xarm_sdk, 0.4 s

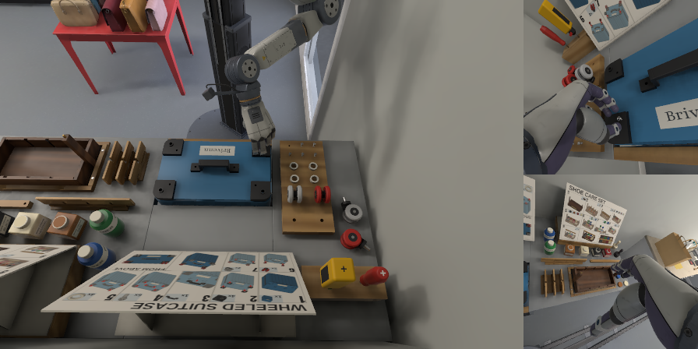R 446 68 465, 0 0 -100, 100 0 0, 96, tips 15 -12 123, 21 106 124, 4 106 125, -13 107 122, -28 104 102. L 261 462 64, -7 5 -100, -52 -85 0, 17, tips 15 -31 124, 24 -63 125, 6 -63 125, -10 -40 66, -21 -39 59. Base. Camera 618 762 723, -38 -30 -87, -63 78 1
right.set_servo_cartesian([446.2, 67.8, 465.5, -180.0, 0.0, 90.0])
right.set_gripper_position(850)
right.move_thumb(14.9, -12.0, 123.1)
right.move_index(21.1, 105.6, 124.2)
right.move_middle(3.9, 106.3, 125.3)
right.move_ring(-12.6, 106.7, 121.6)
right.move_little(-28.2, 104.3, 102.2)
left.set_servo_cartesian([261.1, 461.8, 64.4, 180.0, 5.0, -31.6])
left.set_gripper_position(151)
left.move_thumb(14.9, -30.9, 124.3)
left.move_index(24.3, -63.0, 125.5)
left.move_middle(6.4, -63.0, 125.4)
left.move_ring(-9.6, -40.1, 65.6)
left.move_little(-21.1, -38.8, 59.1)
base.move(0.0, 0.0, 0.0)

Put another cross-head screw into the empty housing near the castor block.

right.set_servo_cartesian([446.1, 67.7, 465.6, -180.0, 0.0, 90.0])
left.set_servo_cartesian([211.3, 520.3, 68.5, 180.0, 10.0, -35.0])
left.set_gripper_position(165)
left.move_thumb(14.8, -30.3, 124.3)
left.move_index(23.3, -63.3, 125.5)
left.move_middle(6.4, -63.5, 125.4)
left.move_ring(-9.7, -40.1, 65.4)
left.move_little(-20.9, -38.9, 59.7)
base.move(0.1, -0.2, 0.0)
